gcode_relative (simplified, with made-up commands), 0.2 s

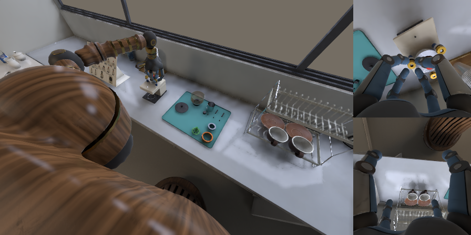R 365 -469 1304, 0 0 -100, 61 79 0, 195, tips 0 -110 179, 109 0 179, 0 109 179, -109 0 179. L 627 619 1078, 4 8 -100, -37 93 6, 30, tips 0 24 178, 24 1 179, 0 -25 178, -24 0 179. Base. Camera 93 42 1655, 47 33 -82, 57 -82 0

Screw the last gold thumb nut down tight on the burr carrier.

T2 G91 G1 X0.2 Y0.1 Z-0.2 A-1.2 B-1.7 C20.5 S29.9
